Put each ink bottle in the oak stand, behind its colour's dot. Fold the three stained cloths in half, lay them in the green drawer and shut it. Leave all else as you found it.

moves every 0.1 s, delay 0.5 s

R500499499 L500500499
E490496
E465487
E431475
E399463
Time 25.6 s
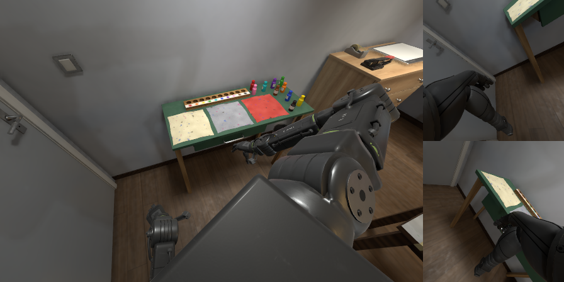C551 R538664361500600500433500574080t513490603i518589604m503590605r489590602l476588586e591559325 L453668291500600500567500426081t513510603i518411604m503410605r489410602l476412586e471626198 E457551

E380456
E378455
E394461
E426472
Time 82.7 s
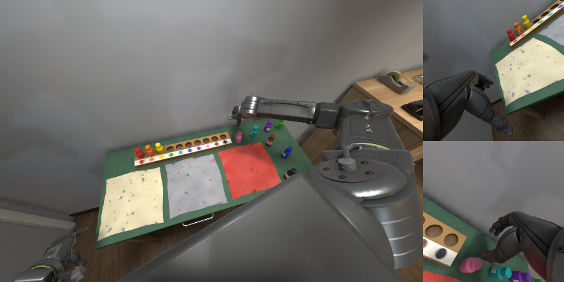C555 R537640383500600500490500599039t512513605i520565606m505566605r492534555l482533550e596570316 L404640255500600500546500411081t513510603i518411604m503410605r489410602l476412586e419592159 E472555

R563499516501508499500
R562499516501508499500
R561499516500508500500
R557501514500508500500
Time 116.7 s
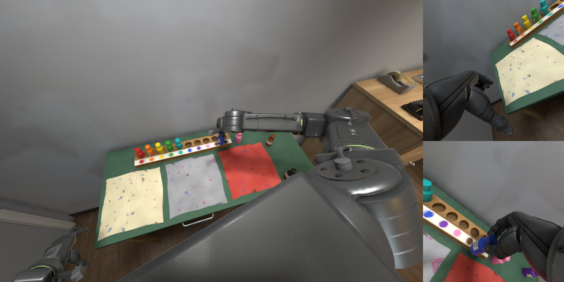C555 R506638362501600499479501598016t512525604i520553605m505554605r491535547l482535543e584582321 L404640255500600500546500411081t513510603i518411604m503410605r489410602l476412586e419592159 E472555

R456512504501494500500
R468519503
R484523501t502511497m500494498r500501500
R494522500500499501500
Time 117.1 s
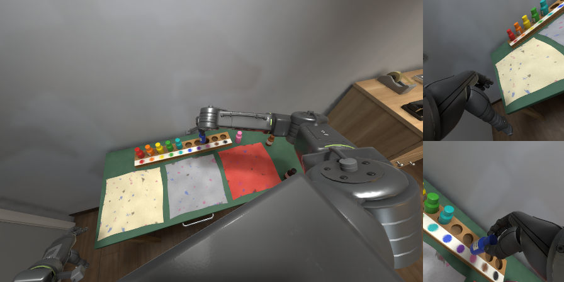C555 R484638364501600499470501595016t512525604i520553605m505554605r491535547l482535543e566589326 L404640255500600500546500411081t513510603i518411604m503410605r489410602l476412586e419592159 E472555

R500514499
R502506500500500501500
hold
hold
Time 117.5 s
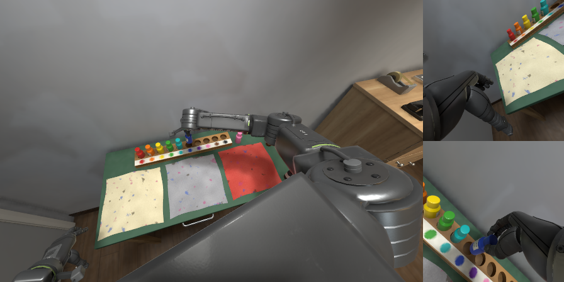C555 R471644366501600500465501594016t512525604i520553605m505554605r491536547l482535543e553592327 L405640255500600500546500411081t513510603i518411604m503410605r489410602l476412586e420592159 E472555

hold
hold
hold
hold
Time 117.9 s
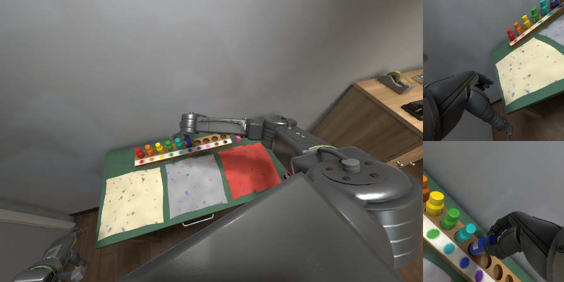C555 R471647366500600500464501593016t513525604i520553605m505554605r491536547l482535543e553593326 L404640255500600500546500411081t513510603i518411604m503410605r489410602l476412586e419591159 E472555

R502500499
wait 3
R501503499
R501506499
R501510499
R501511499
R501511499
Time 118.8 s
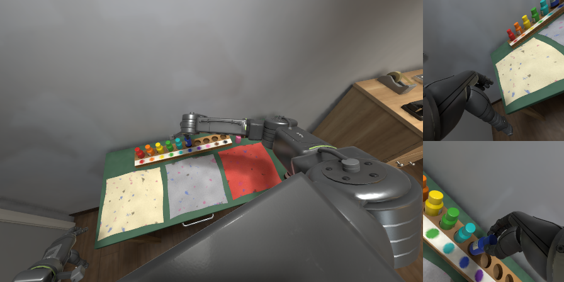C555 R471648366500600500464500593016t513525604i520553605m505554605r491536547l482535543e553593326 L404640255500600500546500411081t513510603i518411604m503410605r489410602l476412586e419592159 E472555

R500510499
hold
R501503499
hold
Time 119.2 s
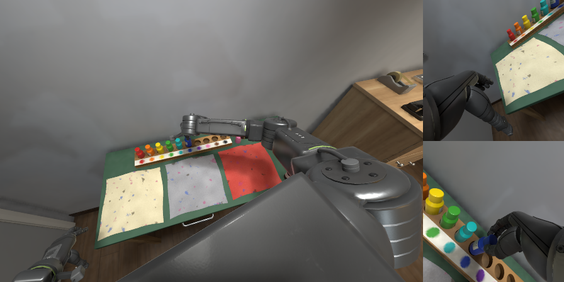C555 R471650365500600500464501593016t513525604i520553605m505554605r491536547l482535543e553594325 L404640255500600500546500411081t513510603i518411604m503410605r489410602l476412586e419592159 E472555

hold
hold
Rt500509498i499495499m500496499
Rt500503500i500498500m500499500
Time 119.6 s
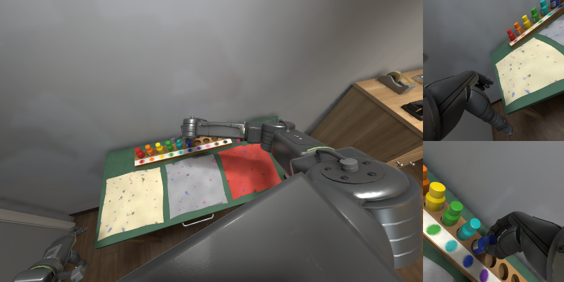C555 R471653365500600500464500593016t513525604i520553605m505554605r491536547l482535543e552596325 L404640255500600500546500411081t513510603i518411604m503410605r489410602l476412586e419592159 E472555

Rt500499500i500501500m500501500
Rt500499500
Rt500499500i500502500m500502500
Rt500498500i500503500m500503500
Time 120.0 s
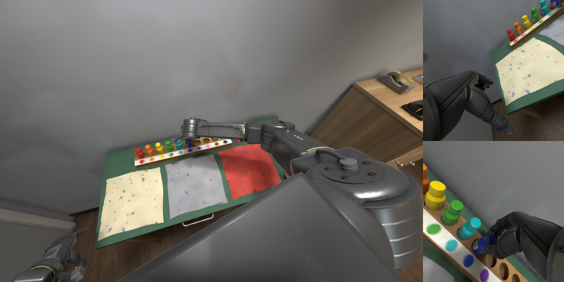C555 R471654365500600500464500593016t513525605i520553605m505554605r491536547l482535543e552596325 L404640255500600500546500411081t513510603i518411604m503410605r489410602l476412586e419592159 E472555

Rt500495500i500506500m500506500r500499501l500499501
Rt500493500i500508500m500507500r500500503
Rr500499505l500499502
Rr500499503l501499505
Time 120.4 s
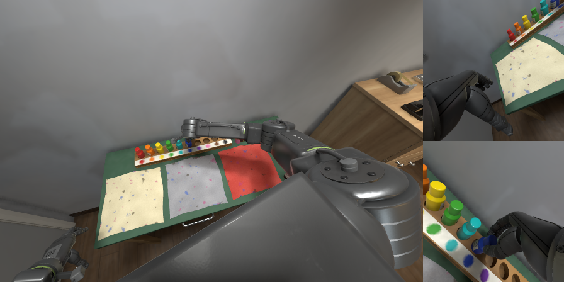C555 R471654365500600500464500593020t513522605i520554606m505555605r491536547l482535543e552596325 L404640255500600500546500411081t513510603i518411604m503410605r489410602l476412586e419592159 E472555

Rr500498503l501499504
Rr500499503
Rl500500501
Rr500500502l500500501
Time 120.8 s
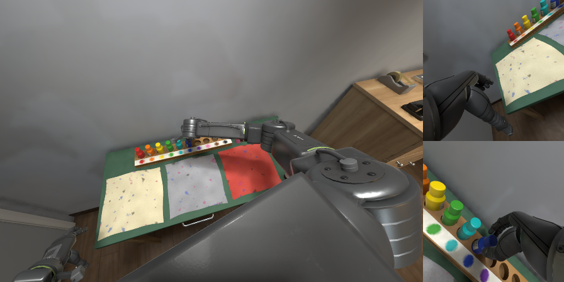C555 R471654365500600500464500593033t513516605i520562606m506562605r491535550l481534544e552596325 L404640255500600500546500411081t513510603i518411604m503410605r489410602l476412586e419592159 E472555

Rl500500501
hold
hold
R500491499
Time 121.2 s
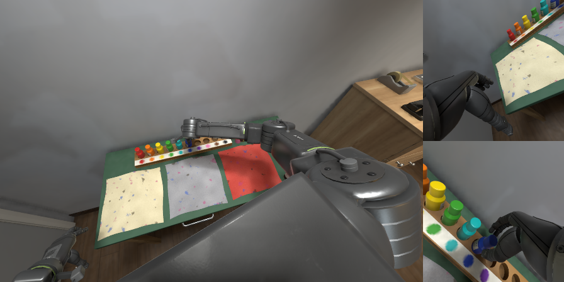C555 R471654365500600500464500593035t513515605i520563606m506563605r491534555l482533549e552596325 L404640255500600500546500411081t513510603i518411604m503410605r489410602l476412586e419592159 E472555

R501481500t500499500i500502500m500502500
R506470501e509487508
R513465503l500499501e516483509
R529470507500502500500
R544480511500504500500t500499500
R556490514500506500500
R562496516500506500500
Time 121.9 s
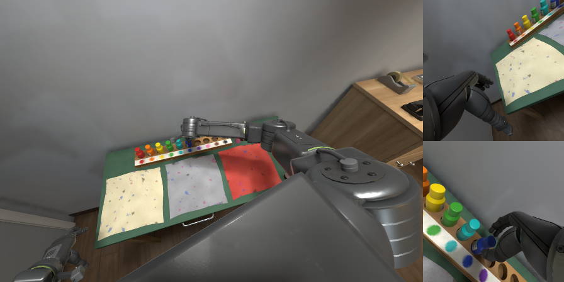C555 R471650365500600500464500593037t513515605i520564606m506564605r491534555l482533549e553594326 L404640255500600500546500411081t513510603i518411604m503410605r489410602l476412586e419592159 E472555

R564499516500506500500
R564499516500506500500e545479490
R564500516500506499500
R564499516500506499500
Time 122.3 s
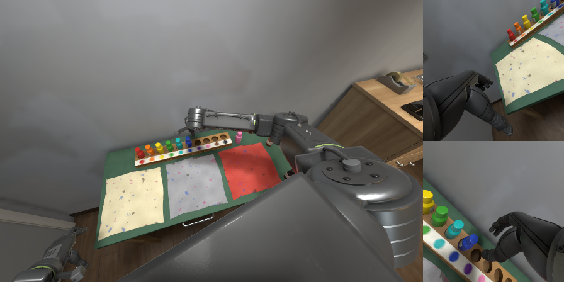C555 R482641368500600500467500594038t513514605i520565606m506565605r491534555l482532550e565588326 L404640255500600500546500411081t513510603i518411604m503410605r489410602l476412586e419592159 E472555

R564500516500506500500
R564499516500506500500
R564499516500506500500
R563499516500506499500
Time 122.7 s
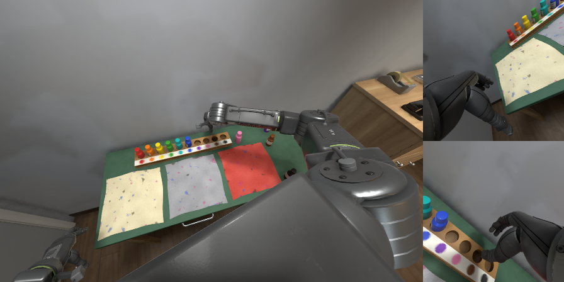C555 R504640374500600500474500597039t512514605i520565606m506565605r491534555l482532550e581582323 L404640255500600500546500411081t513510603i518411604m503410605r489410602l476412586e419592159 E472555

R563499516500506500500
R563499516500506500500
R564499516500506500500
R563499515500505500500
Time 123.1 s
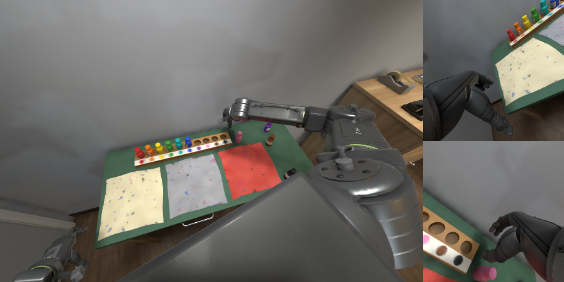C555 R526640380500600500481500598039t512514605i520565606m506565605r491534555l482532550e594574317 L404640255500600500546500411081t513510603i518411604m503410605r489410602l476412586e419592159 E472555

R562500515500506499500
R559501515501506499500
R551504513501506499500
R541508510500504500500
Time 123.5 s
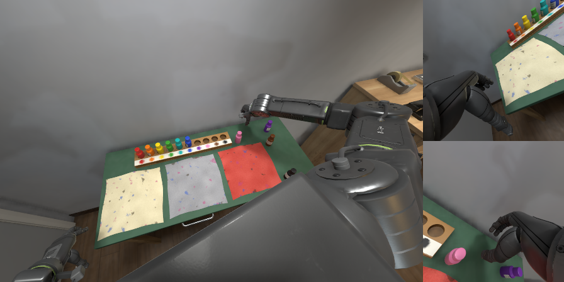C555 R548640385500600500488500599039t512514605i520565606m506565605r491534555l482532550e601566312 L404640255500600500546500411081t513510603i518411604m503410605r489410602l476412586e419592159 E472555

R530514507500503500500
R521519504
R512524502
R505526500
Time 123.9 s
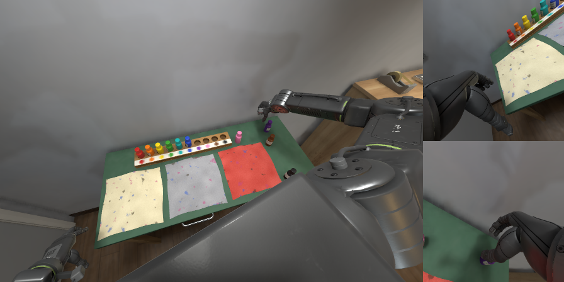C555 R570641391500600500495500600039t512514605i520565606m506565605r491534555l482532550e604562310 L404640255500600500546500411081t513510603i518411604m503410605r489410602l476412586e419592159 E472555

R501525499e491513506
R500522499
R500514499
R500506499
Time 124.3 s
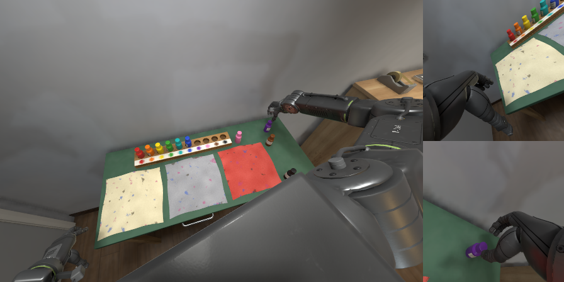C555 R580646394500600499499501600039t512514605i520565606m506565605r491534555l482532550e603565310 L404640255500600500546500411081t513510603i518411604m503410605r489410602l476412586e419592159 E472555

hold
hold
hold
hold
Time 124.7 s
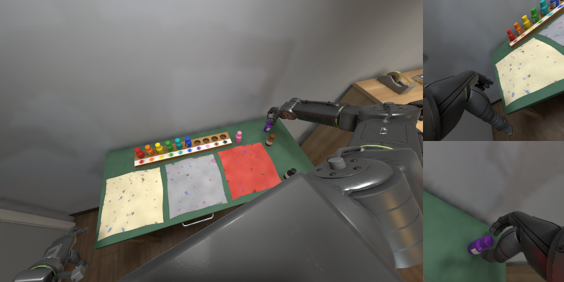C555 R581655394500600500499500600039t512514605i520565606m506565605r491534555l482532550e601569312 L404640255500600500546500411081t513510603i518411604m503410605r489410602l476412586e419592159 E472555

R499499499
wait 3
Rt500504500i500497500m500497500
Rt500506500i500494500m500495500
Rt500506500m500495500
Rt500506500i500494500m500495500
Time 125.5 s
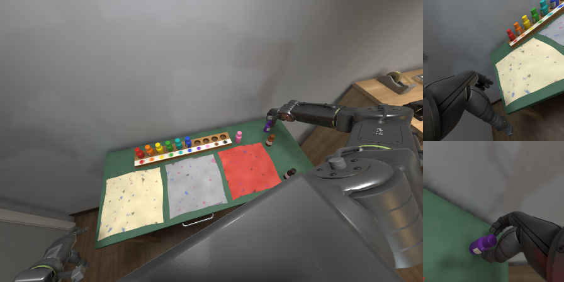C555 R581656394500600500499500600039t512514605i520565606m506565605r491534555l482532550e600570312 L404640255500600500546500411081t513510603i518411604m503410605r489410602l476412586e419592159 E472555

Rt500506500i500494500m500495500
Rt500506500i500494500m500495500
Rt500505500i500494500m500495500
Rt500501499i500498499m500495500
Rt500503499i499497499m500499500
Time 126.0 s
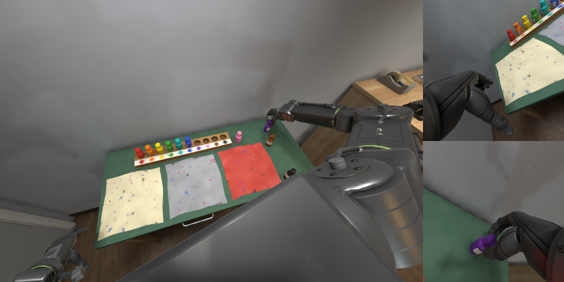C555 R581656394500600500499500600026t513520605i520559606m506560605r491534555l482532550e600570312 L404640255500600500546500411081t513510603i518411604m503410605r489410602l476412586e419592159 E472555

Rt501509498i499496499m500499499l501501499
Rt501514497i499494499m500497498r500500498l501501498
Rt501514496i499493498m499495498
Rr500500497l501500498
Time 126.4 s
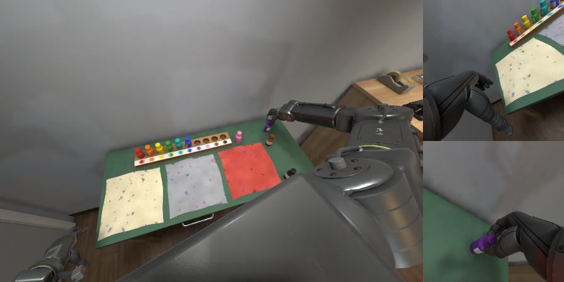C555 R581656394500600500499500600018t512523605i521554606m506554606r491534555l482532550e600570312 L404640255500600500546500411081t513510603i518411604m503410605r489410602l476412586e419592159 E472555

Rl500500498
Ri499492498r500500498l500500498
hold
Rt502512497r500500498l500500498
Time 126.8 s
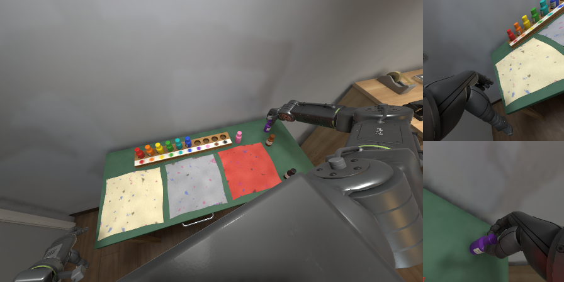C555 R581656394500600500499500600016t512525605i520554606m505555605r491534554l482533549e600570312 L404640255500600500546500411081t513510603i518411604m503410605r489410602l476412586e419592159 E472555

hold
R499497499
R499490499r500501498l500501498
R499479499
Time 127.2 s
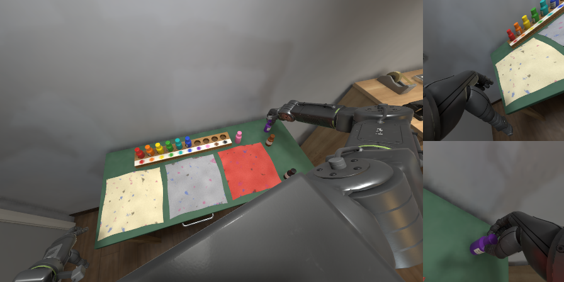C555 R581656394500600500499500600016t512525605i521553606m505554605r492534551l482533546e600570312 L404640255500600500546500411081t513510603i518411604m503410605r489410602l476412586e419592159 E472555

R500465499
R499453498
R494445497r500501499l500501499
R485446495500499500500t503513496m500495498
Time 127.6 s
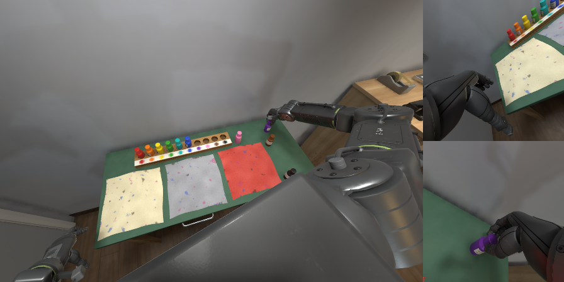C555 R581655394500600500499500600016t512525605i521553606m505554605r492534549l482534544e601569312 L404640255500600500546500411081t513510603i518411604m503410605r489410602l476412586e419592159 E472555

R468459491500496500500i498492497
R451476487500494500500r500501499
R439489484500493500500t502513496
R435496483500493500500
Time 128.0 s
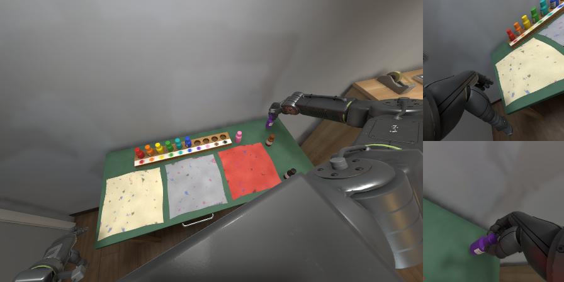C555 R580641394500600500499500600016t512525605i521553606m505554605r492535548l482535543e605561309 L404640255500600500546500411081t513510603i518411604m503410605r489410602l476412586e419592159 E472555

R434499482500493501500
R435499483500493501500
R435500482499493501500
R435501482500493500500e477522518
